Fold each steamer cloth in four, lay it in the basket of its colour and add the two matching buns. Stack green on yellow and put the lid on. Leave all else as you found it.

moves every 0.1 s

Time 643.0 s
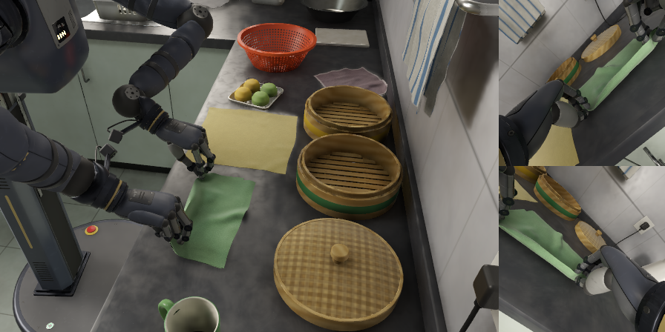C539 R464654388529595494596470498008t515536623i524560627m506559625r490541562l479540555e419554341 L470657440534594493413534536007t516462623i526440626m506440624r490459560l478460555e463602525

R500499500t500473500i499521499m500524500 Lt499528501i499478499m502476502
R500498500t500485501i499512499m500514500l500500502 L499498500t499515500i498488498m501487500l500501503
R500497500t500496500m500506500r500500501l500500502 L498490501i499496499m500496500
R500494500500500501500i501502500 L497481502r500500501
R500489501500500502500l500500501 L498473508500500501500e507486507
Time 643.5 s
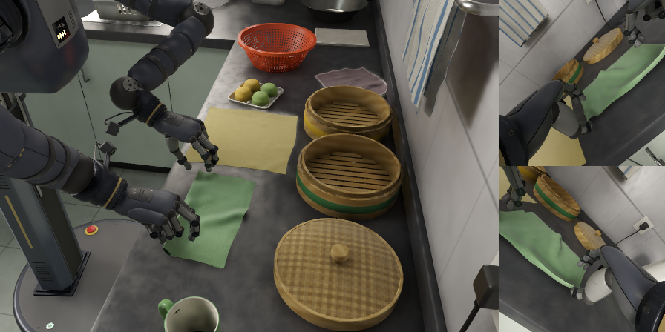C539 R464652388528596494596471498045t515517624i524577626m506577625r490541566l479540558e418552341 L469651440534594493413534536045t515484624i524423625m506423625r490460566l478461559e464600525

R501484501500500503500l500500501 L501470516501500502500e508482515
R504481500501501504500 L510480530501500504500e506482533
R507479498501501505500 L519494542501500506500t500499500e502482549
R510477498501500505500 L523502546501500507500e497483555
R512475498501500505500 L523505547501500507500e492483555
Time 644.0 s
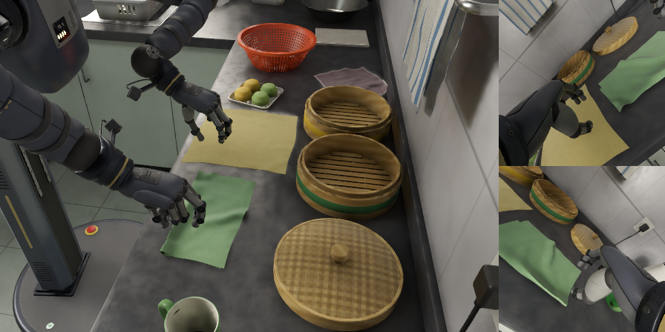C539 R467641387521598496598479497044t515517624i524576625m506577625r490541566l478540559e417536344 L477645460525597495410525536044t515483624i524424625m506423625r490460566l478461559e466591545

R511475499501500506500 L523505546501500507500e488483553
R510475502501500506500 L523505546502500506500e486481549
R508474504500500506500e497464522 L523505546502501506500
R506474506501501506500e492467520 L523505546501501507500
R503475507501500506500e489470519 L523505546501500507500
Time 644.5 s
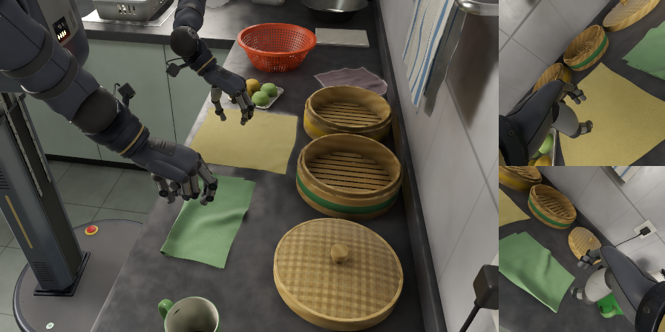C539 R471629389510599498599490496044t515517624i524576625m506577625r490541566l478540559e415516355 L488648483513599497408514537044t515483624i524424625m506423625r490460566l478461559e457580572

R501476507501500506500e489473519 L523505546502500507500
R500479507501500505500e490477517 L523504545502500506500
R498483506501500504500e491482514 L522504543501500506500
R493488507501500503500e489489507 L517504534501500505500
R488492508500500502500e488494501 L512502523501500503500
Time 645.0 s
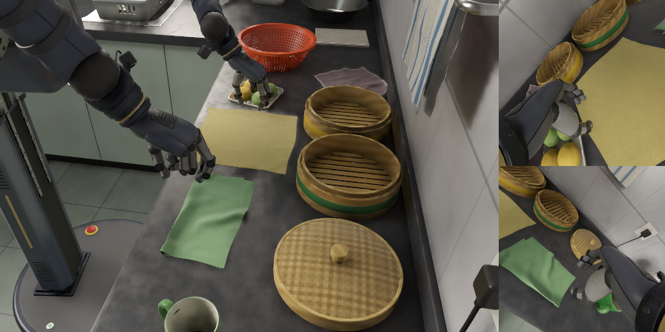C539 R469618393501600500600499496044t515517624i524576625m506577625r490541566l478540559e409505363 L500650508501600500407501538044t515483624i524424625m506423625r490460566l478461559e448572586

R491497505e492498499 L505501512
R497499501500500501500e498499500 L501500503
R500500499e500499500 L500500500500500500500
hold
hold
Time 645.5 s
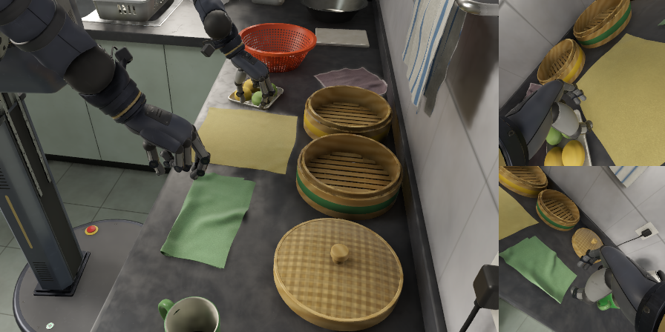C539 R467617394500600500600500496044t515517624i524576625m506577625r490541566l478540559e407504363 L501651509501600500407501538044t515483624i524424625m506423625r490460566l478461559e447571587

R500500499
R500499495499501499500
R500498489499503498500
R500498483498504497500
R499499478497505497500e485507488
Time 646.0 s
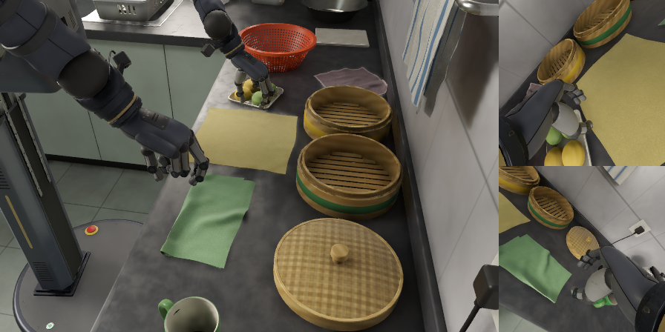C539 R467617388503600497600496492044t515517624i524576625m506577625r490541566l478540559e404505361 L501651509501600500407501538044t515483624i524424625m506423625r490460566l478461559e447571587

R497499473496506497500e481510485
R495500469496508497500e478512483
R493502468496509498500e477515482
R490506467496509498500e476519480
R488509468497510499500e475526479
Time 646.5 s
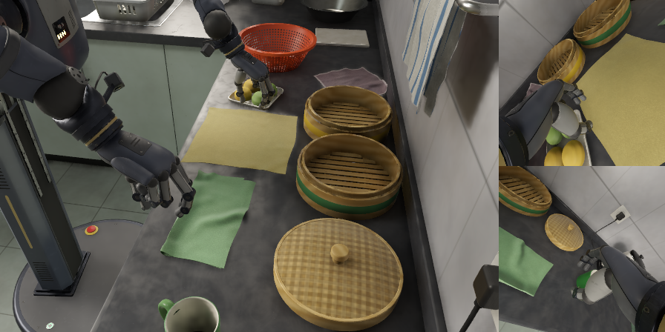C539 R463618370507599489597491477044t515517624i524576625m506577625r490541566l478540559e392513351 L501650509501600500407501538044t515483624i524424625m506423625r490460566l478461559e447571587

R489513473499512499500e475532476
R492516480503513498500e477538476
R497519489507512498500e481543477
R503521500511512498500e486548478
R508522509513511498500e493552481
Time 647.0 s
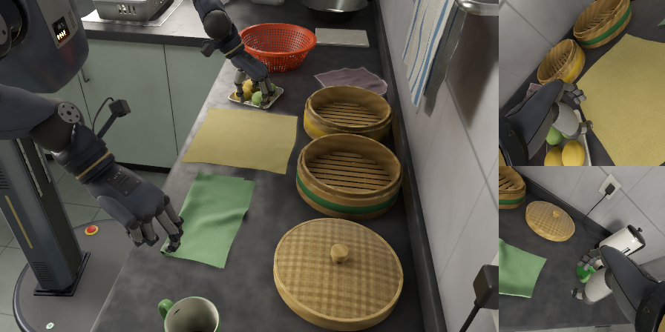C539 R462628365509600501588492454044t515517624i524576625m506577625r490541566l478540559e380535338 L501650509501600500407501538044t515483624i524424625m506423625r490460566l478461559e447571587

R511523517514509498500e500555485
R515523526514507499500e507555487
R518523534514505500500e518556492
R520521541513502501500
R522517548512499502500e532550501
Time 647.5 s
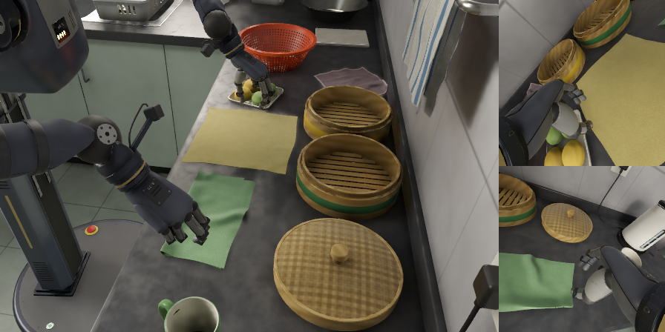C539 R471641383510596526584506445044t515517624i524576625m506577625r490541566l478540559e386565333 L501650509501600500407501538044t515483624i524424625m506423625r490460566l478461559e447571587

R523513554511496502500e539545507
R523508559509494502500e546536511
R521505560506492503500e550529515
R519499561504491502500e553521519
R516496560501490501500e553514522
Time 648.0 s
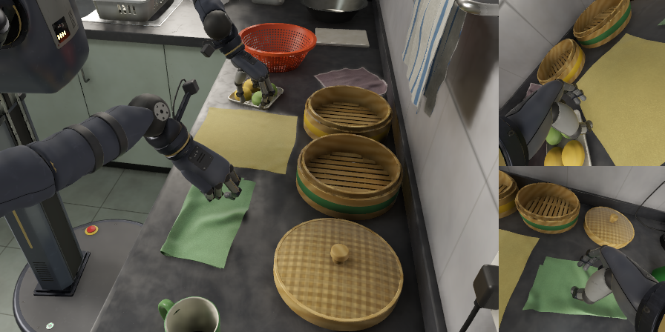C539 R483643417501592539590517459044t515517624i524576625m506577625r490541566l478540559e412584340 L501651509501600500407501538044t515483624i524424625m506423625r490460566l478461559e447571587

R513494557499488501500e553505526 L500500500
R510492553497488501500e551498528
R507490547494488500500e548492530 L500500500
R505489543493489499500e544487531
R504490537492490498500e539483531
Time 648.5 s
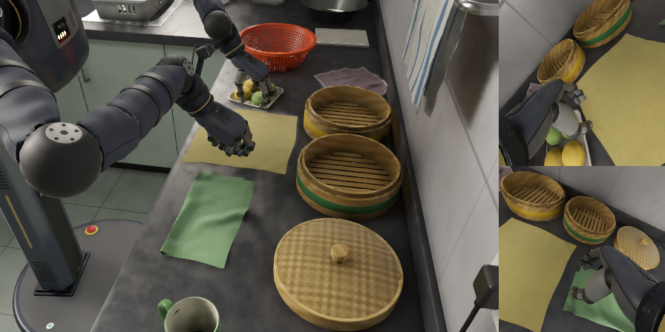C539 R487639443493595529597514478044t515517624i524576625m506577625r490541566l478540559e440582356 L501651509501600500407501538044t515483624i524424625m506423625r490460566l478461559e447571587

R503490532491490497500e534480530
R503491526490491497500e530478530
R503491521490492497500e525478528
R502492517491493496500e520478526
R502493513492495496500e516480524
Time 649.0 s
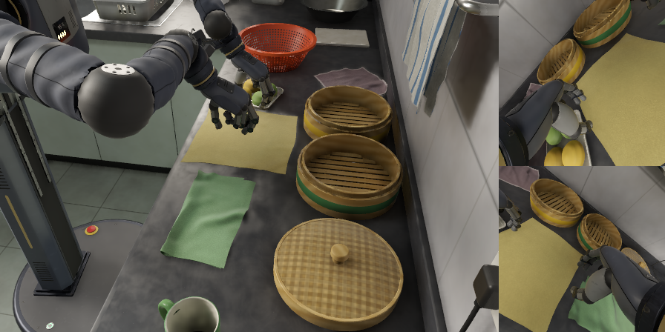C539 R489634455496599510600505492044t515517624i524576625m506577625r490541566l478540559e455571371 L501651509501600500407501538044t515483624i524424625m506423625r490460566l478461559e447571587

R502493510493496497500e512484520
R501495508494497498500e509488515
R501496506495497498500e507490512
R501497503496498498500e505492509
R501498501
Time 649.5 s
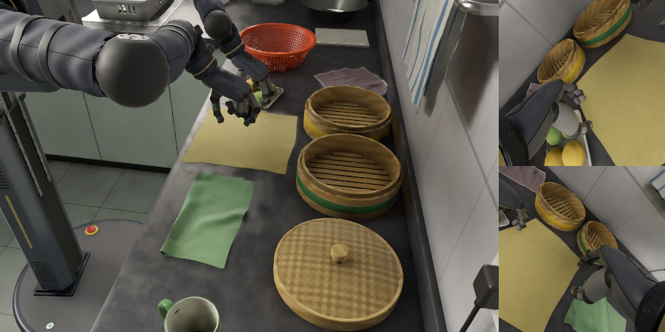C539 R490632458500600500600500496044t515517624i524576625m506577625r490541566l478540559e460564379 L501650509501600500407501538044t515483624i524424625m506423625r490460566l478461559e447570587

hold
hold
hold
R500509500 L499503500
R499519500 L499506500
R499525500 L499508499
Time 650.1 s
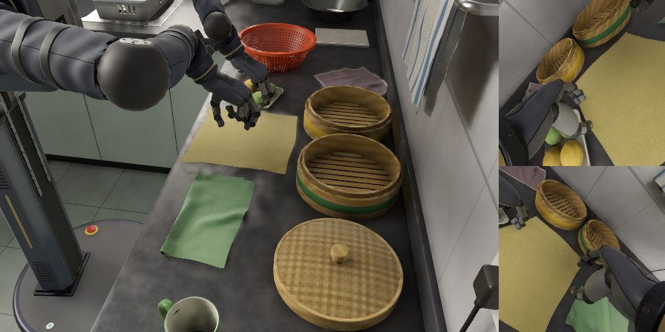C539 R489636458500600500600500497044t515517624i524576625m506577625r490541566l478540559e460566380 L501652509501600500407501538044t515483624i524424625m506423625r490460566l478461559e447571586

R500526500e501514503 L499508499
R500527500e501513503 L499508499500499500500
R500526500e501513505 L499508500
R500526500 L499508500
R500526500 L499509500500500501500
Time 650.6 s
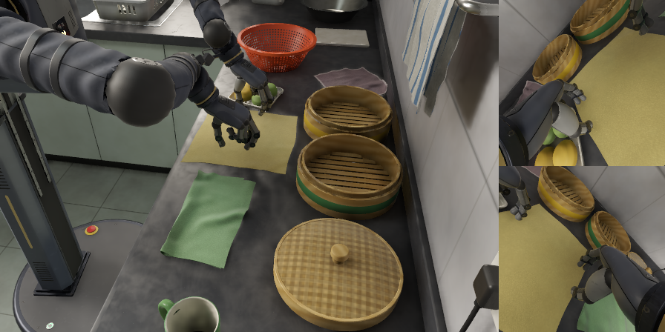C539 R490651458500600500600500496044t515517624i524576625m506577625r490541566l478540559e460574382 L500657509501600500407501537044t515483624i524424625m506423625r490460566l478461559e447575586

R500525499500499500500 L499508499
R500520500 L499506500
R500511500 L499503500
R499504500
hold
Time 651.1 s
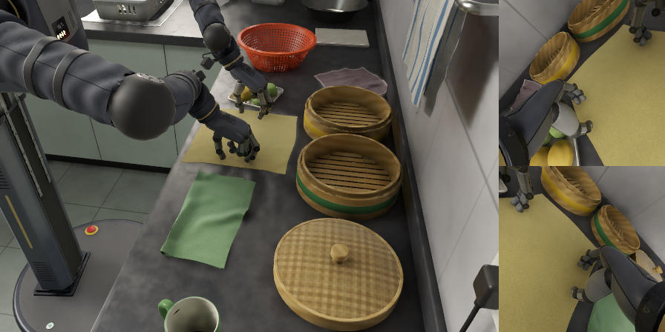C539 R490659458500600500600500497044t515517624i524576625m506577625r490541566l478540559e460580383 L500659509500600500407500537044t515483624i524424625m506423625r490460566l478461559e447576585

Rm500499500
Rt500503500i500496500m500496500 Lt500497500i500504500m500504500
Rt500504500i500495500m500495500 L500502500t500496500
R501502499 Li500504500m500504500
R500502499t500504500i500495500m500496500 Lt500497500i500504500m500504500
Ri500495500m500496500 Lt500497500i500504500m500504500
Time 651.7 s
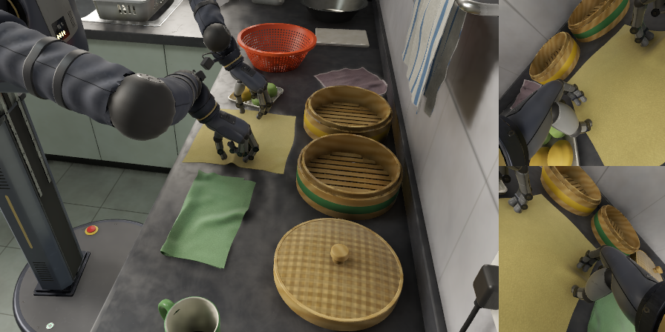C539 R490659458500600500600500497036t515520624i524572625m506572625r490541566l478540559e460580383 L500659509500600500407500537037t515480624i524428625m506428625r490460566l478461559e447576585

Rt500503500i500495500m500496500 Lt500497500i500504500m500504500
Rt500503500i500495500m500496500 Lt500497500i500504500m500504500
Rt500504500i500495500m500496500 Lt500497500i500504500m500504500
Ri499495500m500496500 Lt500496500i500504500m500504500
Rt500504500i499495500m500496500 Li500504500m500504500
